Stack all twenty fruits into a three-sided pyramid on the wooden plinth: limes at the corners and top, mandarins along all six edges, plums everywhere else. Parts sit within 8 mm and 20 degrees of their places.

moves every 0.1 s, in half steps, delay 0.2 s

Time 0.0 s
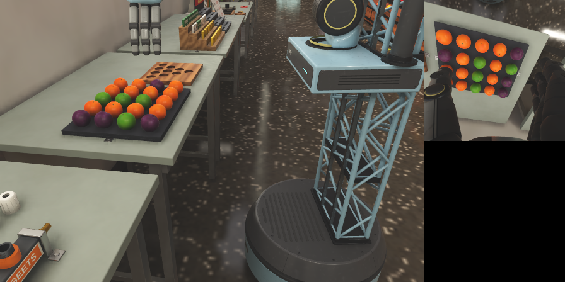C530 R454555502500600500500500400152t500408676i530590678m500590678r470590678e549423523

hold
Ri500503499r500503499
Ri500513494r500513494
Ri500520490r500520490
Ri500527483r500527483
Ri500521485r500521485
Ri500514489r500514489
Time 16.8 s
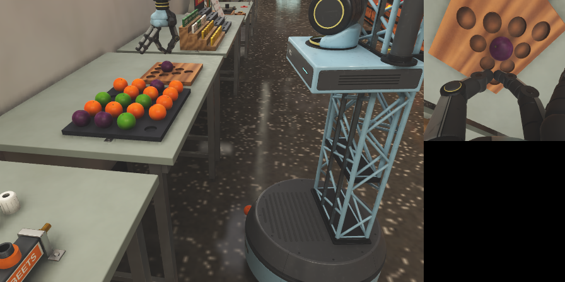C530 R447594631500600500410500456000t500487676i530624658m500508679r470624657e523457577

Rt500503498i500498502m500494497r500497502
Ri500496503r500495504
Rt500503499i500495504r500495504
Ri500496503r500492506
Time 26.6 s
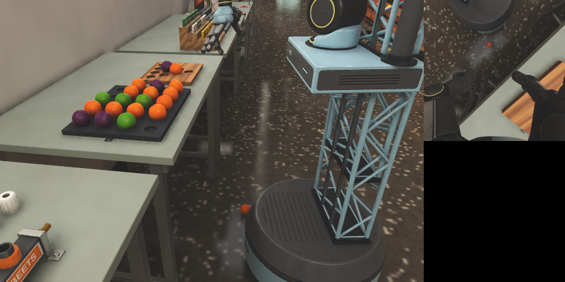C530 R520590614511598482414500450068t500453676i530625657m500544678r470617663e561431573

R581516500496508498500r500505496
R598534498496508498500r500504496
R606558497496508498500
R596586494496510498500
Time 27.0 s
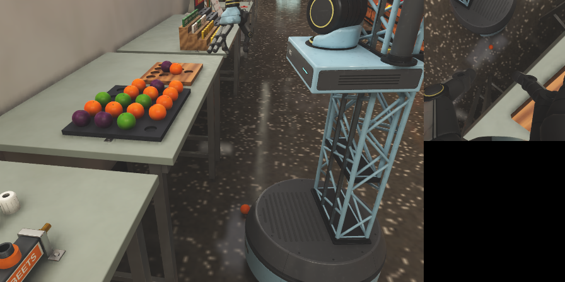C530 R531592614510597480411500454068t500453676i530625657m500544678r470622660e564431574

R578606494496512498500
R556618493496512498500
R538622493496510498500
R524624493496510498500
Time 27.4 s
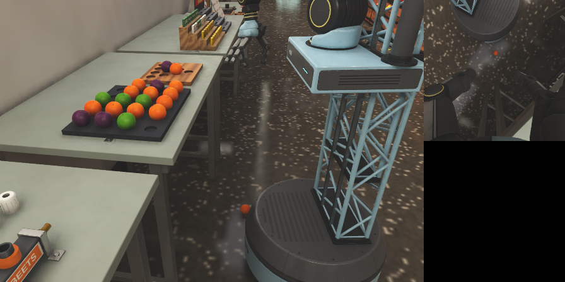C530 R551611612510597476408500461068t500453676i530625657m500544678r470624657e566440591

R514622494496512498500
R507622495498512499500
R504620493498512499500
R498620492498510499500e472610569
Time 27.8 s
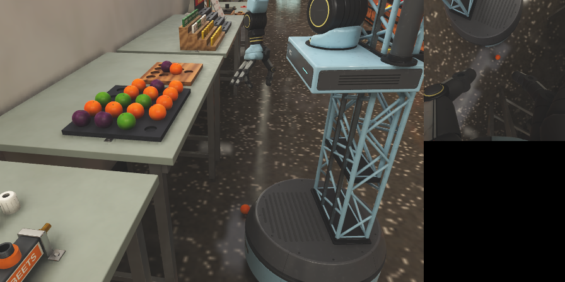C530 R556637611509596472405500469068t500453676i530625657m500544678r470624657e561461610

R493620492496510498500e473614563
R490622493496512500500e480620559
R490624493497512501500e486622556
R488626493497512501500e493626551
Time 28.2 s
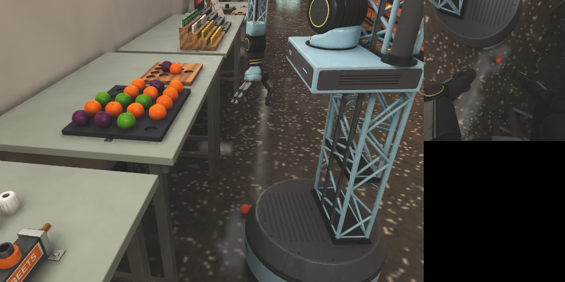C530 R556659610508595469403500475068t500453676i530625657m500544678r470624657e557478621

R484626492497512501500
R481626492497512501500
R481626492497512501500
R480630491497512501500
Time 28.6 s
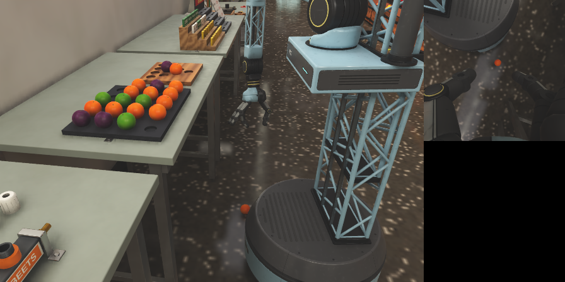C530 R553685608506593465401500484068t500453676i530625657m500544678r470624657e554505631

R481632490497510501500
R479630489497510501500
R480620491500510500500
R483604493500508500500
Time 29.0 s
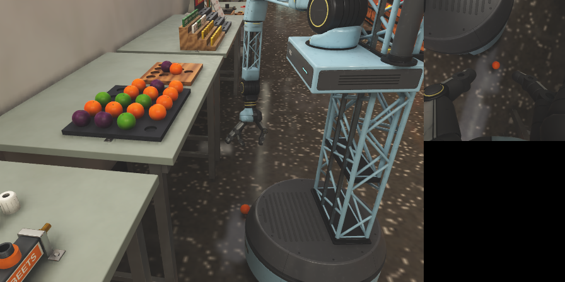C530 R549716606503592461400500493068t500453676i530625657m500544678r470624657e554540636

R485580494499506502500
R491556495499506502500
R496530498
R498510499502502501500
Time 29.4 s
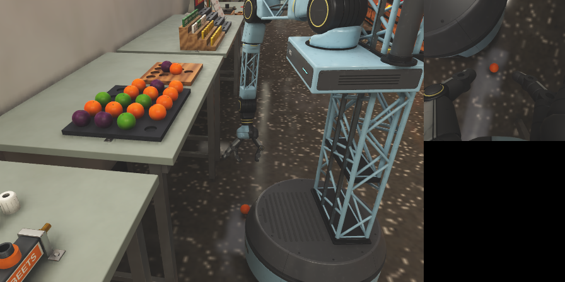C530 R545734604502591459400501498068t500453676i530625657m500544678r470624657e554556635

hold
hold
hold
R500504500
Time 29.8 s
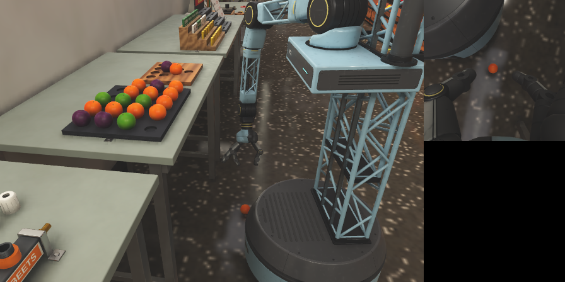C530 R545738604500591459400500500068t500453676i530625657m500544678r470624657e555560634

R500512500e496512498
R500520500e496520498
R500528500e498530499
R500538500e500538500
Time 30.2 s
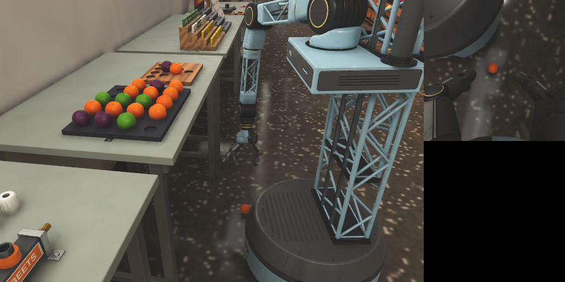C530 R545740604500591459400500500068t500453676i530625657m500544678r470624657e554561634

R500548500e500548500
R500552500e500552500
R500548500e500548500
R500546500e500548500
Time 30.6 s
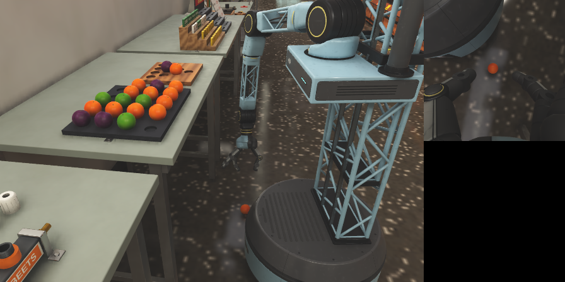C530 R544748604500591459400500500068t500453676i530625657m500544678r470624657e554569634

R500544500e500544500
R500544500e500544500
R500544500e502544501
R500546500e502546501
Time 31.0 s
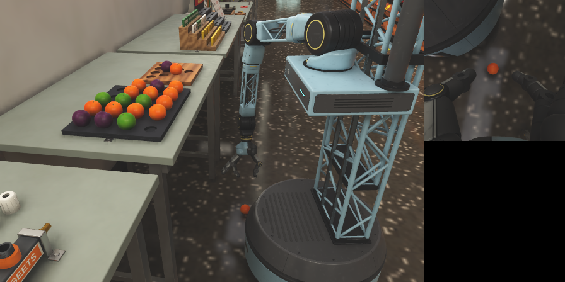C530 R544758604500591459400500500068t500453676i530625657m500544678r470624657e554578634

R501546498e500546500
R501546498e500546500
R500546500e500548500
R500544500e500544500
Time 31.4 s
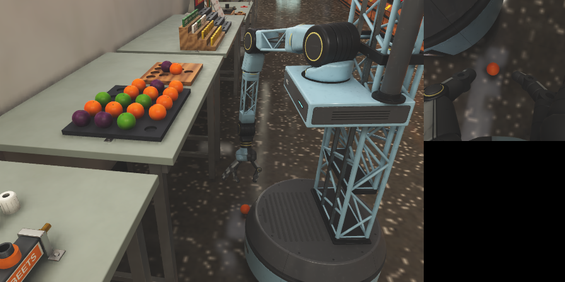C530 R545768604500591459400500500068t500453676i530625657m500544678r470624657e554588634

R500540500e500540500
R500538500e500538500
R500538500e500540500
R500538500e500538500
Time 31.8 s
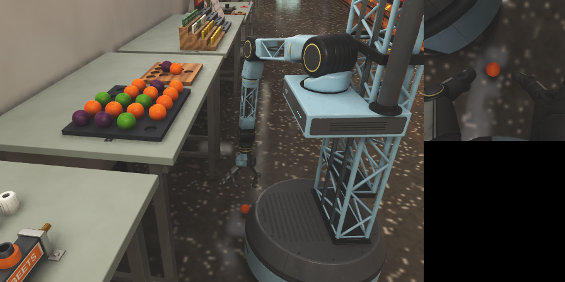C530 R545778604500591459400500500068t500453676i530625657m500544678r470624657e554599634

R500540500e500540500
R500542500e500542500
R500542500e500542500
R500540500e500540500
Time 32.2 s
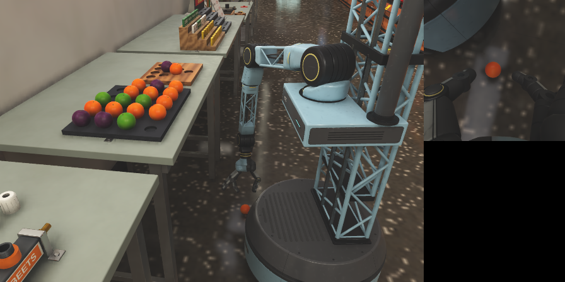C530 R545786604500591459400500500068t500453676i530625657m500544678r470624657e554608634

R500540500e500540500
R500540500e500540500
R500538500e500540500
R500536500e500536500
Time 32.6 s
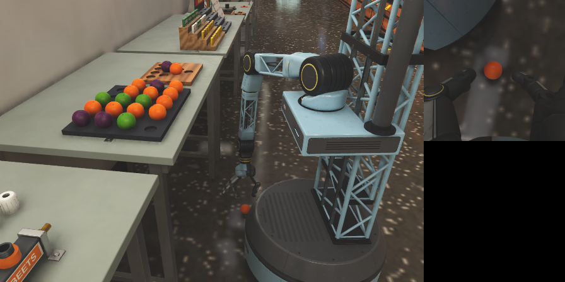C530 R544793604500591459400500500068t500453676i530625657m500544678r470624657e554614634

R500534500e500534500
R500530500e499530502
R500522500e501522503
R500512500e501512503
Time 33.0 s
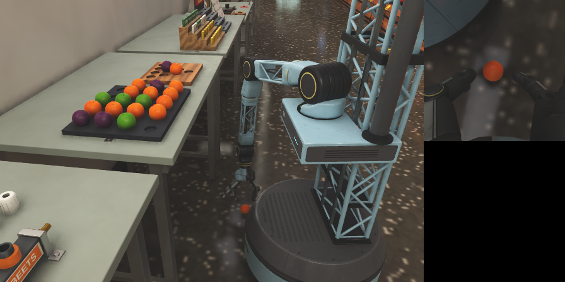C530 R544801604500591459400500500068t500453676i530625657m500544678r470624657e554621634

Re502504501
hold
hold
hold
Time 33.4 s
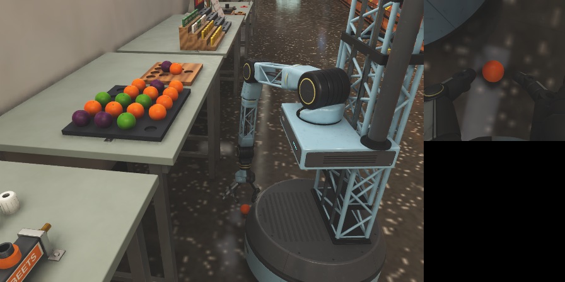C530 R544803604500591460400500499068t500453676i530625657m500544678r470624657e554624634

hold
R501518498
R502538496500502500500
R503554495
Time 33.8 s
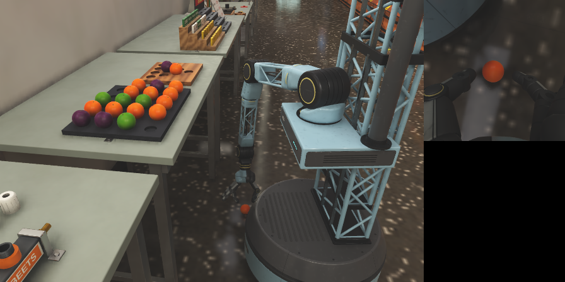C530 R544804604500591460400500500068t500453676i530625657m500544678r470625657e555625634

R502556496
R499550497
R501538498t500502500m500498500
R500526500t500505500m500495500
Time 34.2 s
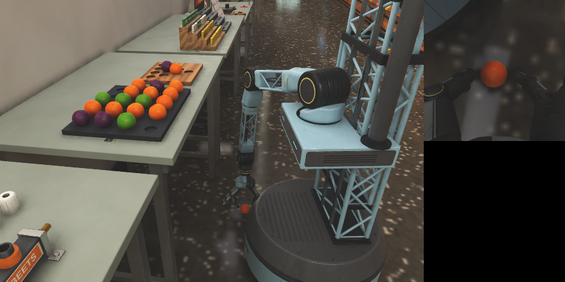C530 R545815603500591459400500500068t500453676i530625657m500544678r470625657e555636632

R500516500t500505500m500495500
Rt500505500m500495500
Rt500505500m500495500
Rt500505500m500495500
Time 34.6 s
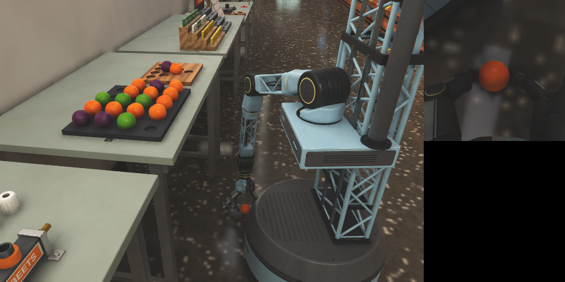C530 R545819603500591459400500500059t500457676i530625657m500540678r470625657e556640630

Rt500505500m500499500
Rt500502499i500499501m500496499r500499501
Rt500505499i500494505m500490498r500495505
Rt500507498i500493506m500486496r500493506
R500496500i500492506m500487497r500493506e494496499
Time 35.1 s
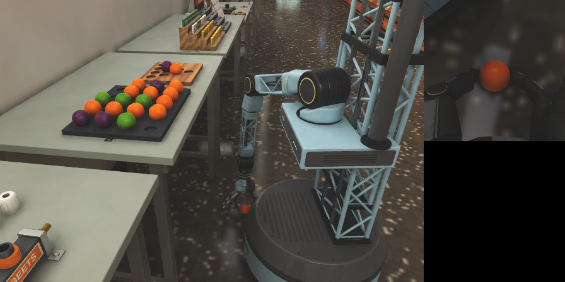C530 R545819603500591459400500500054t500460676i530624657m500538678r470624657e556640631

R500488500t500509498i500492506m500487497r500492506e496488500
R500476500i500492506m500488498r500492506e498476499
R502466501i500492505r500492506e500468500
R500458500t500508499i500492505r500492505e500460500
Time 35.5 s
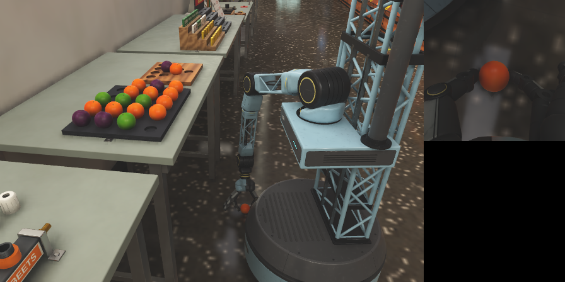C530 R545816603500591459400500500051t500461676i530613666m500536678r470614666e555638631

R500452500i500492505r500492505e499452502
R500446500i500492505e501446503
R500450500i500492505r500494503e499450502
R500454500i500493504e500456500
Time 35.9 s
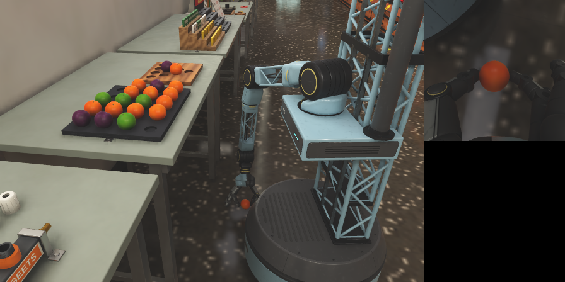C530 R545806603500591460400500500051t500461676i530604672m500536678r470605672e555628631

R500454500r500496502e500454500
R500452500r500496502e500454500
R500454500e500454500
R500458500e500458500
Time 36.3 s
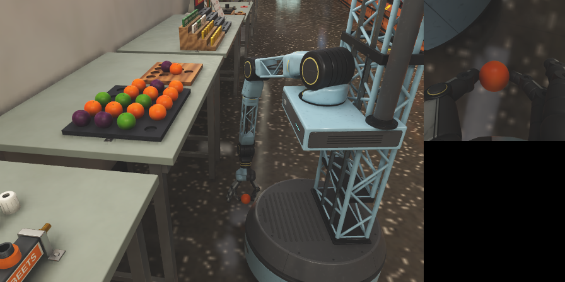C530 R545797603500591459400500500051t500461676i530597676m500536678r470599674e555618631

R500460500r500497501e500460500
R500460500e500460500
R500460500e500460500
R500460500e500460500
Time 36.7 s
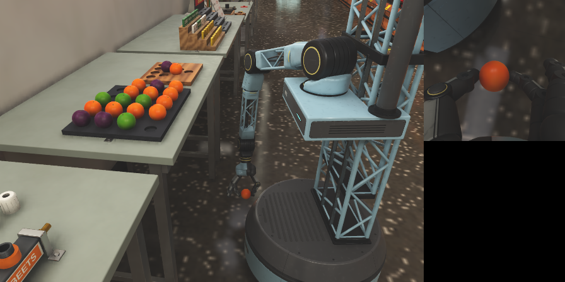C530 R545788603500591459400500500051t500461676i530597676m500536678r470595676e555610631

R500460500e500460500
R500460500e500460500
R500460500e500462500
R500460500e500462500
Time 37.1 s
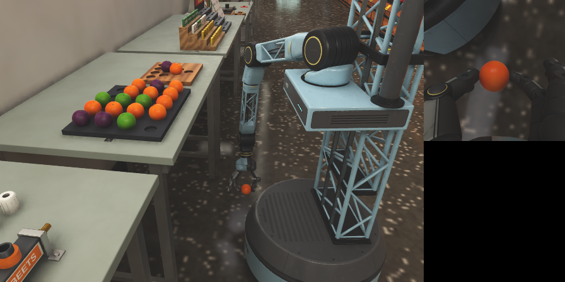C530 R545780603500591459400500500051t500461676i530597676m500536678r470595676e555601631

R500458500e500460500
R500458500e500458500
R500458500e500458500
R500460500e500460500
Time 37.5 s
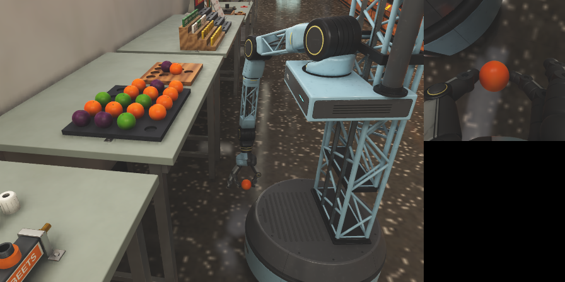C530 R545773603500591459400500500051t500461676i530597676m500536678r470595676e555595631

R500460500e500462500
R500460500e500462500
R500460500e500460500
R500460500e500462500
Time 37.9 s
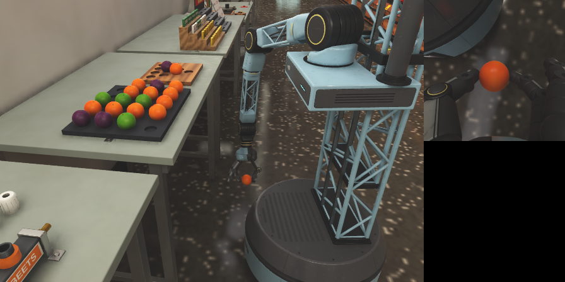C530 R545763603500591459400500500051t500461676i530597676m500536678r470595676e555585631

R500462500e501462498
R500466500e500468496
R500474500e500476496
R500484500e501486498
